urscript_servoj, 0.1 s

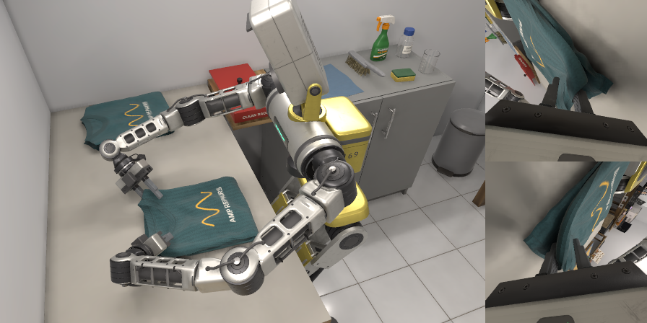R joints 70 18 -72 40 120 -102 -55, 489 -86 832, -53 62 -58, -76 -3 65, 28. L joints 73 28 -85 55 134 -88 -50, 477 86 834, -45 -69 -57, 76 4 -65, 27. Torso joints 336. Base. Camera 420 778 1748, -18 -71 -68, -97 25 -1
servoj([1.2264, 0.3102, -1.2563, 0.6898, 2.0996, -1.7775, -0.9586]) # right
rq_move(191) # right
servoj([1.2724, 0.4831, -1.4780, 0.9593, 2.3399, -1.5419, -0.8770]) # left
rq_move(192) # left
set_torso([0.336])
set_base([0.000, 0.000, 0.0000])

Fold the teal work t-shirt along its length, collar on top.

servoj([1.2422, 0.3082, -1.2508, 0.6826, 2.0729, -1.7525, -0.9963]) # right
servoj([1.2829, 0.4880, -1.4698, 0.9574, 2.3117, -1.5206, -0.9121]) # left
